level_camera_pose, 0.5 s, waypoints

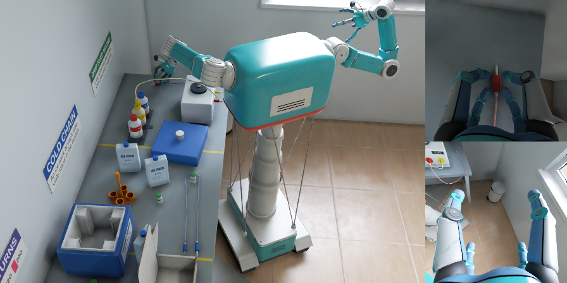R 621 1074 1859, -56 67 49, 80 29 52, 126, tips 0 -73 123, 72 0 123, 0 72 123, -72 0 123. L -287 1446 1937, -62 78 -9, -64 -43 64, 33, tips 0 23 123, 23 0 123, 0 -23 123, -23 0 123. Base. Camera 1485, 0 70 71, 100 0 0
R655768715444567549580529552126t500500500i500500500m500500500r500500500 L428862734438578491436457564033t500500500i500500500m500500500r500500500 B500500500

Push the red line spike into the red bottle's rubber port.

L428866735438578492438457565033t500499500
